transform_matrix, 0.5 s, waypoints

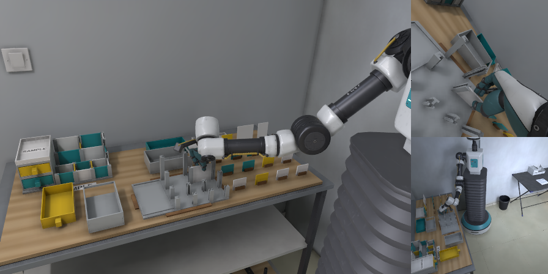R 556 -316 91, -24 -10 -96, 49 -87 -3, 17, tips 15 31 124, 24 62 126, 6 63 125, -10 40 64, -21 39 56. Base. Camera 535 656 692, 1 -90 -44, -100 -3 3
matrix: 0.837 0.491 -0.243 0.556 0.481 -0.870 -0.103 -0.316 -0.262 -0.031 -0.965 0.091; gripper: 0.017; thumb: 0.015 0.031 0.124; index: 0.024 0.062 0.126; middle: 0.006 0.063 0.125; ring: -0.010 0.040 0.064; little: -0.021 0.039 0.056
base: 0.000 0.000 0.000

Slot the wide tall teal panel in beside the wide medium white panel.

matrix: 0.851 0.483 -0.207 0.554 0.476 -0.875 -0.086 -0.347 -0.222 -0.025 -0.975 0.152; gripper: 0.016; thumb: 0.015 0.031 0.125; middle: 0.007 0.063 0.125; ring: -0.010 0.040 0.066; little: -0.022 0.039 0.059
